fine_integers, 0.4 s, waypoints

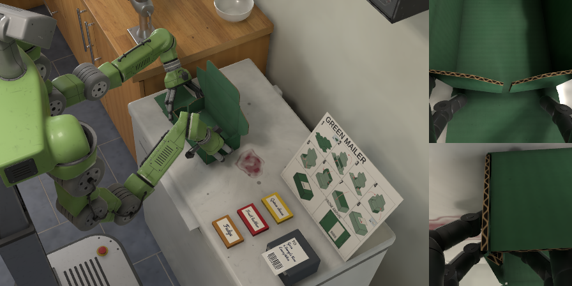R 587 -56 33, 54 4 -84, -8 100 0, 7, tips 19 -13 143, 18 10 143, -18 10 142, -18 -12 143. L 568 160 28, 4 -68 -73, -100 -6 0, 126, tips 18 81 144, 18 -71 148, -18 -46 146, -18 54 145. Base. Camera -55 -1093 1623, 31 53 -79, 88 -48 2
58694,-5629,3260,-974,25667,292,694,1903,-1305,14333,1842,989,14321,-1842,1043,14182,-1842,-1231,14332,56813,16024,2839,18406,-17358,7340,12610,1821,8129,14382,1842,-7142,14788,-1842,-4575,14559,-1842,5377,14528,0,0,0

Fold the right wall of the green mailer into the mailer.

60495,-5319,3540,-971,24821,294,0,1900,-932,14155,1842,528,14148,-1842,594,13984,-1842,-692,14156,56460,15855,930,18386,-17413,7304,12062,1975,7026,14884,1842,-6864,14884,-1842,-4347,14669,-1842,4924,14617,9,1,1
